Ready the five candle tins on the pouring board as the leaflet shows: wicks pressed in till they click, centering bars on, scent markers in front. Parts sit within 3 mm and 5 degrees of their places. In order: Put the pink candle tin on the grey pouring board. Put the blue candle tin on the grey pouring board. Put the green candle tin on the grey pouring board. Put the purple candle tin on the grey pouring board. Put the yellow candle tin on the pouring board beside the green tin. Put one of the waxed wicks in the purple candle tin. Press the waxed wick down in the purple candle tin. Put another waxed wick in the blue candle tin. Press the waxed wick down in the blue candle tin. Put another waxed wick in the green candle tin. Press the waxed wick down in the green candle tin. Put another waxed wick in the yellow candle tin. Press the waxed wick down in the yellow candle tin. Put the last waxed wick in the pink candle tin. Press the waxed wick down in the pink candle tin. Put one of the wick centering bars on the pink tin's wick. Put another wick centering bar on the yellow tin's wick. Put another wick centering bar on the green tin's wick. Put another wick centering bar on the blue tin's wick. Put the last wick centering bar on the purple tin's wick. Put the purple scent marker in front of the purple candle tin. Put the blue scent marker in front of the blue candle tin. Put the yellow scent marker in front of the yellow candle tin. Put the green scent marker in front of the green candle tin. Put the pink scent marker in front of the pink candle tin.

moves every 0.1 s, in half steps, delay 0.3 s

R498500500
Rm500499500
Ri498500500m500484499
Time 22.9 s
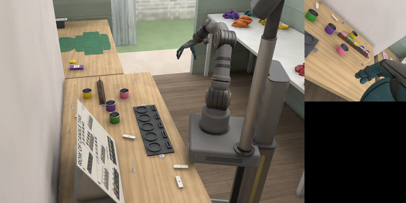C532 R549680660500600500400500510081t513490603i518589604m503590605e581623583

Ri496500500m500463488
Ri496500500m501452468
Ri497500500m502462463
Rm502482471
hold
Rm500498494
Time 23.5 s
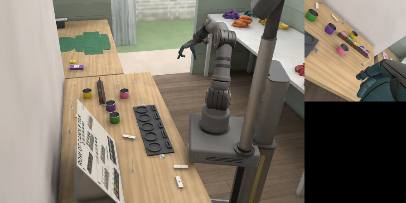C532 R549680660500600500400500510062t513490603i514589604m505539574e582623583

Rm500500496
R484506498t500503501i500497501
R460516496t500510503i500490503m500500497
R428532492500498500500t500504501i500497501m500500499
R400544491t500499500i500501500
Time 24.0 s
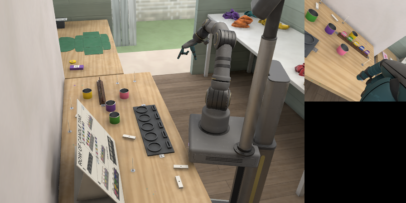C532 R549680660500600500400500510059t513491604i513588604m505537563e581623583

R378554489
R367560488500498500500
R361564487500498500500
R357564487500496500500
R357566487
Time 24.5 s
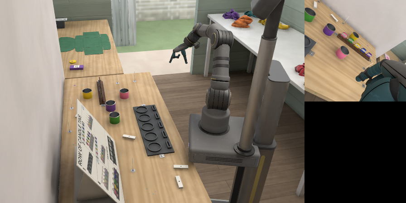C532 R530689658500600500400500508058t513491604i513586605m505536562e577625585

R357564487
R357566487502498500500
R357564487502498500500
R357566487
R357566487502498500500
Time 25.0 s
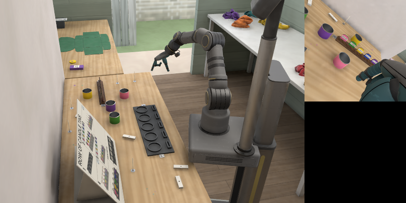C532 R506700656500600499400500507058t513491604i513587605m505536562e568630593

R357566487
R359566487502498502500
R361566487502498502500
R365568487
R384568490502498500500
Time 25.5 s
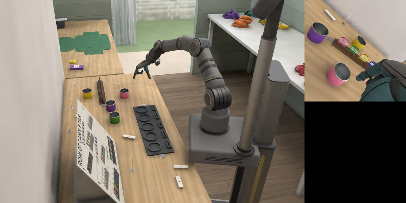C532 R479712654501600500400501505058t513491604i513587605m505536562e553642599

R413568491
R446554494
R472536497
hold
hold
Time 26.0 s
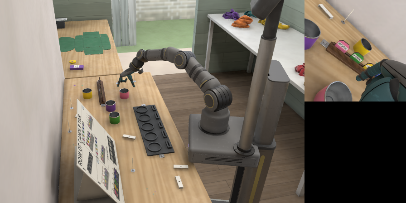C532 R459725652501600500400501504058t513491604i513587605m505536562e539659601

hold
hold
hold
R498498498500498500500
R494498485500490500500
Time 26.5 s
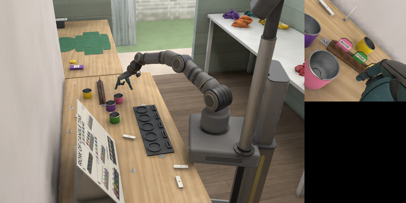C532 R457727652500600500400500504058t513491604i513587605m505536562e538662601

R486498466500480500500
R476498445500470500500
R467498430498464500500
R468498428498464500500
R469498434498470500500
R481500456500480500500
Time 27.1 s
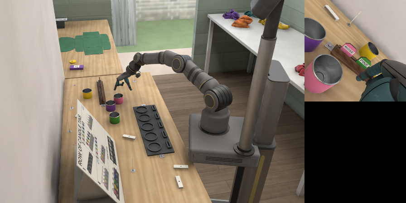C532 R455727648500600501400500494058t513491604i513587605m505536562e536662600

R489500475
hold
hold
hold
hold
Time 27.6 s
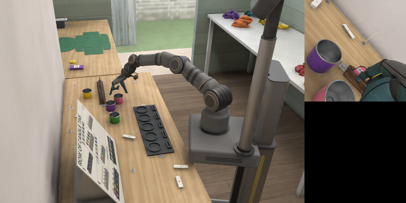C532 R451727638500600500402500478058t513491604i513587605m505536562e534662598

R500506496t500505501i499494501
R501516494
R499524494
R498528496t500504500i500498500
R500526498
R500522500
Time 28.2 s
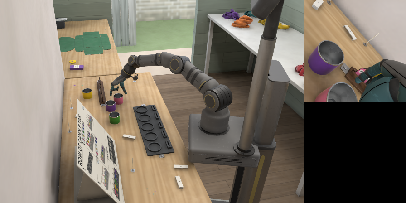C532 R450729637500600500402500478051t513495605i512581606m505536562e534662598

R500514500500500502500t500497500
Rt500505501i500492501m500500499
Rt500499500i500501500m500500501
Rt500508501i500494501m500500499
Rt501516500i501487500m500500498
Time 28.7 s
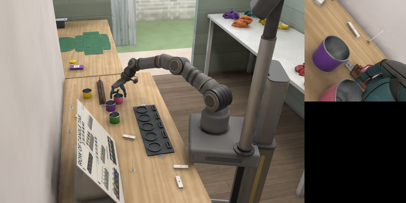C532 R450733637500600500402500478048t513497605i513579606m505536562e534664599

Rt501524499i502477499
Rt500495499i500506499m500500501
Rt499494499i499506499
Rt499498500i499501500m500500501
Rt500507500i500492500m500500497
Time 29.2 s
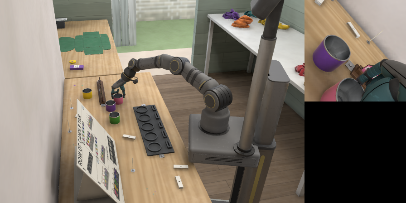C532 R450733637500600500402500478036t513506606i513572607m505536561e534664599

Rm500500497
Rt500499499i500502499m500500501
hold
Rt500501500i500499500m500500501
Rt501510500i501490500m500500497
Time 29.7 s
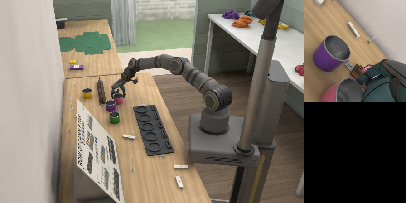C532 R450733637500600500402500478035t513506605i513571606m505536560e534664599

Rt501511500m500500497
Rt500499500i500502500m500500502
Rt500502500i500499500m500500502
Rt500507499i500494499m500501500
Rt500509499i500490499m500500497
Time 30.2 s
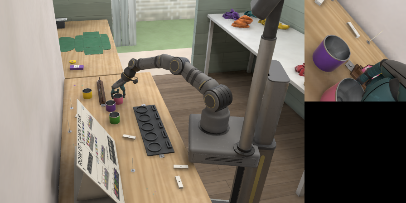C532 R450733637500600500402500478034t513507605i513571606m505536559e534664599

hold
Rt500512499i501488499m500500497
R500494500
R500476500m500500497
R502450498
R508420485500496500500
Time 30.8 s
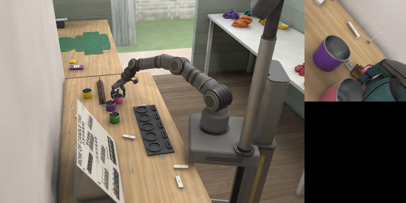C532 R450733637500600500402500478033t513508604i512570605m505537558e534664599

R518402468500492500500m500500498
R533414437500478500500
R548440413500464500500
R556468391498452498500m500501499
R563486382498446498500
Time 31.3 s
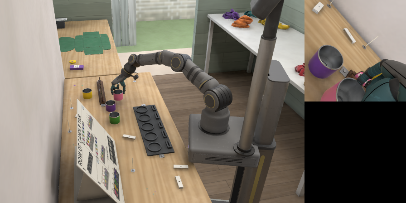C532 R451722634499600500403499476033t513508604i513570605m505537555e538654597

R564494376498444498500
R566498374498444500500
R566498374500442500500
R566500374500442500500
R566500374500442500500
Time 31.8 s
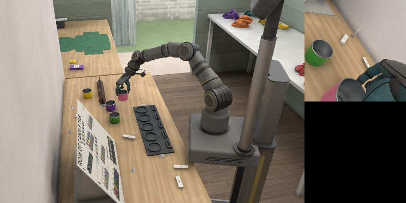C532 R462716615500600500414500448033t513508604i513570605m505538553e547640594

R566500374498444498500
R566500376498444498500
R566500376498444498500
R566500376498442500500
R566500376498442500500
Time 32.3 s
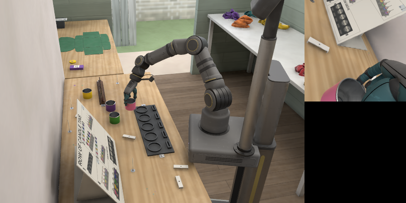C532 R475716589499600500441500419033t513508604i513570605m505538553e553631588

R564500376498442500500
R564500376498444498500
R564498376498444498500
R565498378500444500500
R565498378500444500500
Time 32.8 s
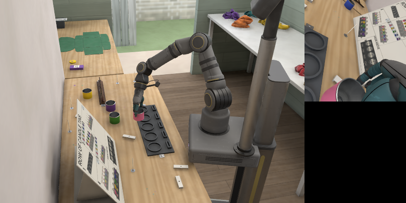C532 R486716568499600500471500404033t513508604i513570605m505538553e555626582

R565504378500446500500
R561522386498450498500
R553542399498458498500
R540560428498470500500
R525568456
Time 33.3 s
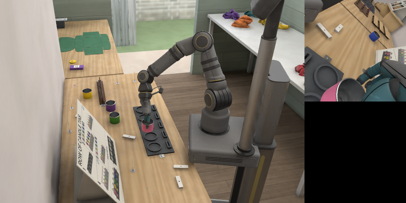C532 R499716542500600500510500400033t513508604i513570605m505538553e555623575

R512554479
R505532492500498500500
hold
hold
hold
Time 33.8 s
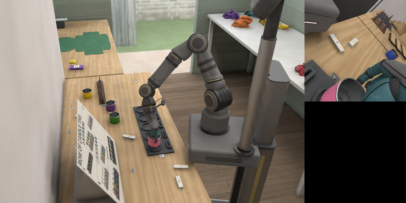C532 R504726533500600499523499403033t513508604i513570605m505538553e549627578

hold
hold
hold
R498498502
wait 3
R498500502
R500504502
R500508502500500498500
R500514500
R500518500
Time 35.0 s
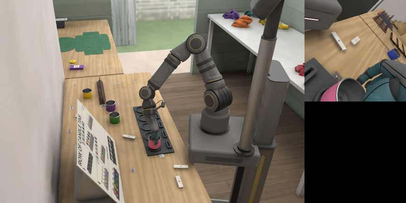C532 R504727533500600500523500403033t513508604i513570605m505538553e548627578

R500518500
R500514502
hold
hold
hold
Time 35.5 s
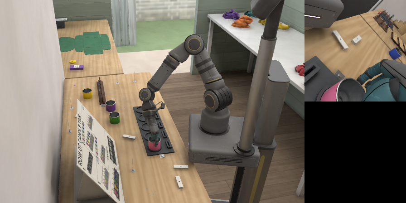C532 R504730533501600500522499403033t513508604i513570605m505538553e546629579

hold
Rt501506500i500494500
Rt499500500i500499500
Rt500499500i500501500
Rt500498500i500502500
Rt500498500i500502500
Rt500497500i500503500
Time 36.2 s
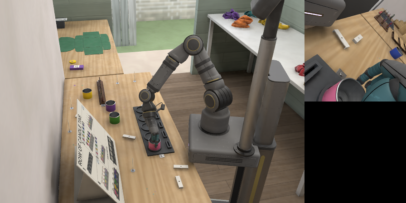C532 R504731533501600500523499403035t513507605i513571605m505538553e546629579

Rt500493500i500507500m500499503
Rm500500505
Rm500500505
Rm500500505
Rm500500504
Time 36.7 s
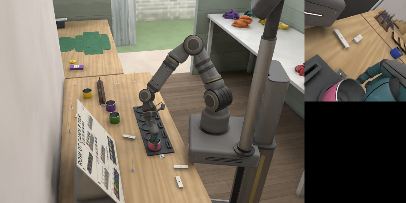C532 R504731533501600500523499403044t512501605i513578606m505537556e546629579

Rm500499504
R498492498
R498476498m500500501
R498456484
R496440461500502500500
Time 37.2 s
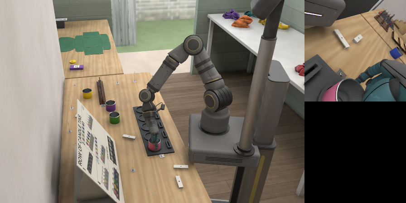C532 R504731533501600500523499403047t513499604i513579606m505536562e546629579

R494440427500504500500
R489456394500506500500
R488476368500508500500
R486490354500510500500
R486496348500510500500
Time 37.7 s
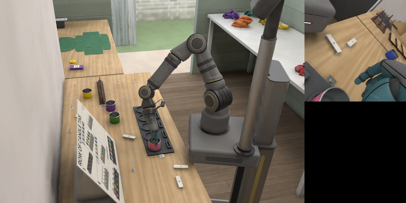C532 R503722525501600500521500402047t513499604i513579606m505537562e549624573

R487498346498512502500
R487498346498512502500
R487500346498512502500
R487498346498510502500
R487500344498510502500
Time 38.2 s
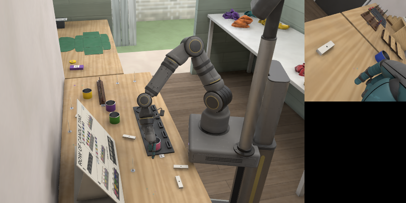C532 R500720497501600501515500401047t513499604i513579606m505537562e540626564

R487500344498510502500
R487500344500512502500
R487500346500512502500
R487500346500512500500
R487500346498512502500
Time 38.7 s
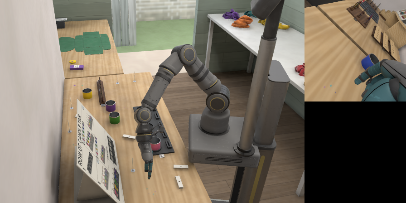C532 R498720470501600500509500400047t513499604i513579606m505537562e531632547

R487500346498512502500
R486504350500512502500
R486510354500510502500
R487522374500508502500
R492538407
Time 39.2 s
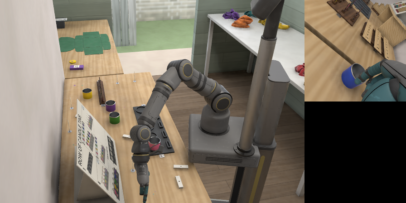C532 R494720438501600500501500400047t513499604i513579606m505537562e529641526

R494542443
R497534472
hold
hold
hold
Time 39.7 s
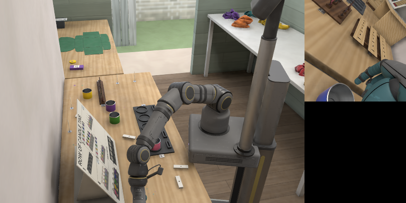C532 R493726421501600500497500400047t513499604i513579606m505537562e529655511

hold
hold
R500506502i500501500
R500514502500502500500
R500524502
R500528502
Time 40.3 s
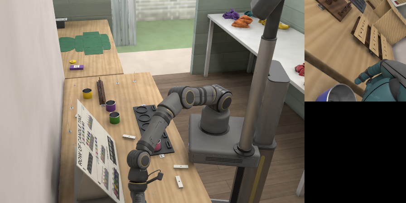C532 R493727420500600500497500400047t513499604i513580605m505537562e529656510

R500526502
R498520502
R500512502
hold
R500502502
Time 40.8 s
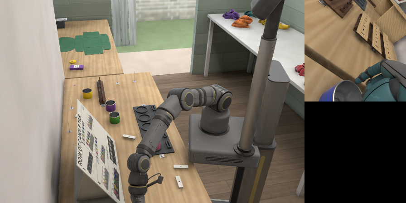C532 R493732420500600500496500400047t513499604i512580605m505537562e529658510

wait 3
Rt500503500i500498500
Rt500505500i500496500
Ri500496500
Rt500504500i500496500
Rt500504500i500496500
Rt500504500i500496500
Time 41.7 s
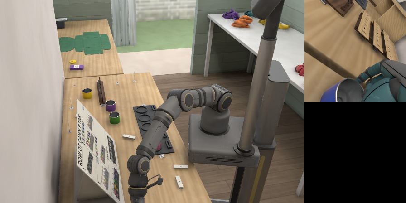C532 R493733420500600500496500400039t513504605i513575605m505537562e529659509

Rt500504500i500496500
Rt500503500i500496500
Rt500499500i500499500
Rt500504500i500496500
Rt501509500i501492500m500500497
Rt501511500i501490500
hold
Rt501511499i501489499m500500497
R500494502
R500476502t500511499m500500497
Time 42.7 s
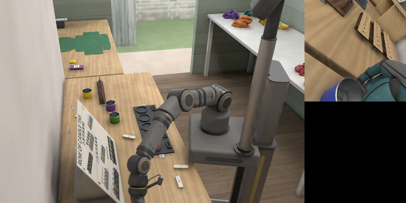C532 R493733420500600500496500400034t513508605i513571606m505537559e529659510

R500450502m500500497
R500416502
R501388508
R501380532500502500500m500500498
R499388564500504500500
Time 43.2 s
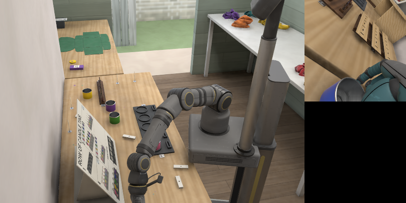C532 R493727420500600500496500400034t513508605i513571605m505537555e529656510

R497420602500508500500
R496454632500510500500
R496480648500512500500
R497494657500512498500
R497498659500514498500
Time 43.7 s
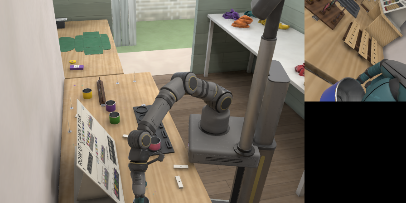C532 R492709431499600500493500400034t512508605i513571605m505537553e532640521

R497500661502514498500
R497500661502514498500
R499502661502514498500
R497502661502514498500
R497502661502514498500e564462561
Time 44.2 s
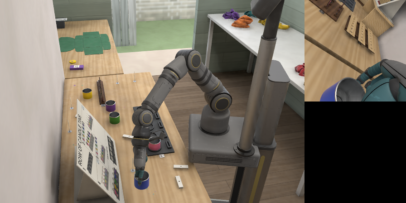C532 R492708463500600499484499401034t512508605i513571605m505537553e538627541

R497500661500514500500
R497500659500514500500t502511499m500501499
R497500659500514500500
R497500659500514498500
R497500659500514498500
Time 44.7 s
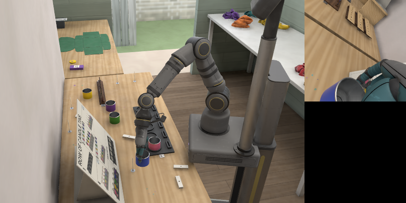C532 R491708490499600500475499403034t513508605i513571605m505537553e550619553

R497500659500514498500
R497500659500514500500
R497500659502514500500
R497500661502514500500
R497500661502512500500
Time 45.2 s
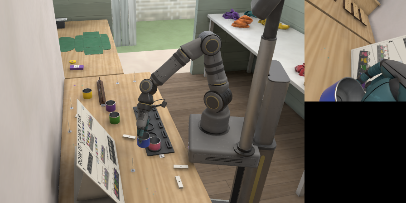C532 R491708519500600500467500406034t514508604i513571605m505538552e560616556

R495500660500512498500
R497500659500514498500
R497500659500514498500
R497500657500514500500
R497500657502514500500
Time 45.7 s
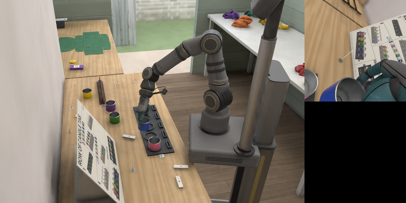C532 R491708551500600500458500409034t514508604i513571605m505538552e561617560

R497502657502514500500
R497512655502514500500t499511499
R498528647500514500500
R497560616
R498592578
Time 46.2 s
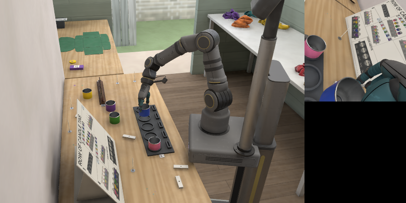C532 R490709580500600500450500413034t513508604i513571605m505538552e559620571

R499602542
R500594518
R499564506
hold
R500514500502500500500
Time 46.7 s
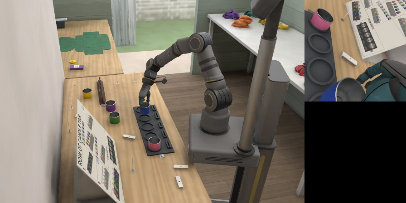C532 R490723593500600499447499415034t512508604i513571605m505538552e553628584

Rt501511499
hold
hold
R498500500500500498500
R496502500
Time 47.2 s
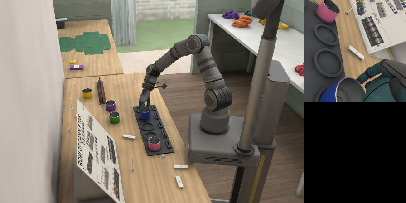C532 R490728593500600500447500415034t513508604i513571605m505538552e552630586

R496508500
R498512500500500498500
R500516500
R500516500
R500512500
hold
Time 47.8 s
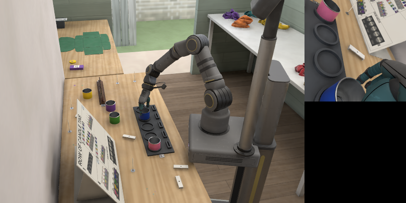C532 R490729593501600500447501415034t513508604i513571605m505538552e551631586

Rt502511500
hold
hold
hold
Rt500508500i500492500
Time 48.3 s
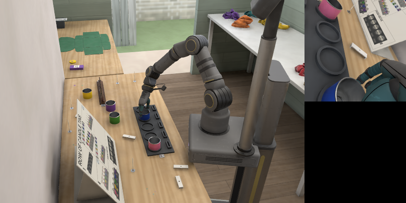C532 R490731593501600500447501415034t513508605i513571605m505538552e551631587

Rt500503500i500497500
Rt500499500i500501500
Rt500499500i500501500
Rt500498500i500502500
Rt500498500i500502500
Rt500494500i500506500m500500502
Rt500494500i500506500m500499505
Ri500505500
Rt499497500m500500505
Rm500500505
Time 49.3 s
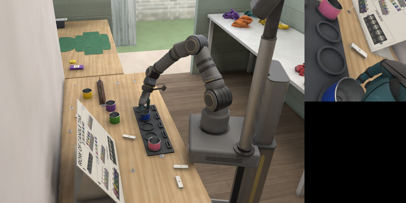C532 R490731593501600500447501415043t513502605i513577605m505537554e551631587

Rm500500505
hold
R498500500
hold
hold
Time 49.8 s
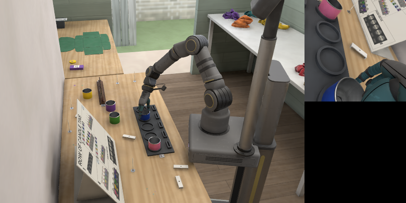C532 R490731593501600500447501415047t512499605i513580605m505537561e551631587

R498498500
R498486500
R494470499
R476450495
R452438493
R419446489
R389464486
